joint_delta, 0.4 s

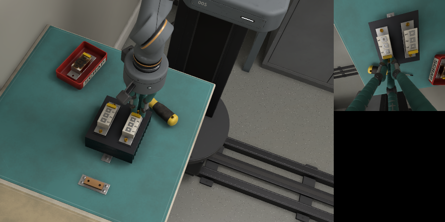R joints 90 -100 48 88 -14 52 147, 476 -77 922, 0 0 -100, 51 -86 0, 11. Torso joints 814. Base. Camera 1113 77 1915, -55 -7 -83, -33 93 14

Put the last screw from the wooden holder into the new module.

R499499497502500502501497 B500500500
